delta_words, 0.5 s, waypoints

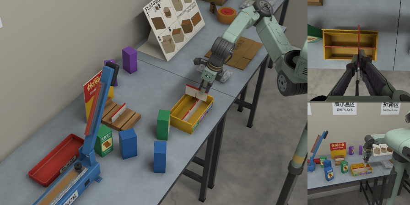R 222 1160 1341, -20 97 12, 51 0 86, 2. Base. Camera 2098, 1 68 74, 100 -1 0

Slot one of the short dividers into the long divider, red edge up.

R right 5 down 23 near 2 cw 1 close 2 B500500500
